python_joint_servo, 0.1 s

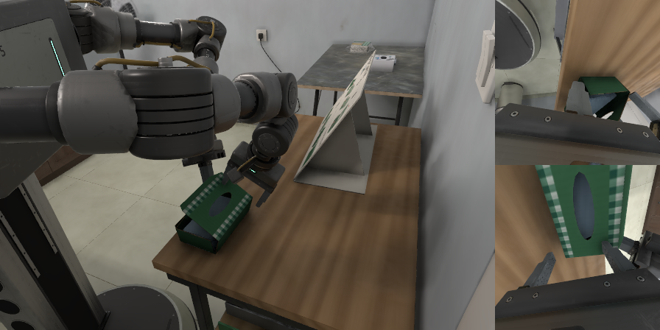R joints 88 -2 -106 67 -65 31 96, 489 49 77, -38 29 -88, -83 31 46, 86. L joints 77 41 -110 130 -37 -32 46, 395 115 33, 20 -49 -85, 88 -28 38, 0. Torso joints 713. Camera 568 -558 536, -9 84 -54, 100 6 -7
right.servo_j([1.535, -0.028, -1.850, 1.174, -1.131, 0.548, 1.668])
right.gripper.move(0.086)
left.servo_j([1.338, 0.719, -1.918, 2.263, -0.649, -0.553, 0.801])
left.gripper.move(0.000)
torso.move(0.713)

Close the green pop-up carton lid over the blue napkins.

right.servo_j([1.520, -0.022, -1.851, 1.250, -1.093, 0.498, 1.735])
left.servo_j([1.335, 0.718, -1.918, 2.259, -0.647, -0.554, 0.798])
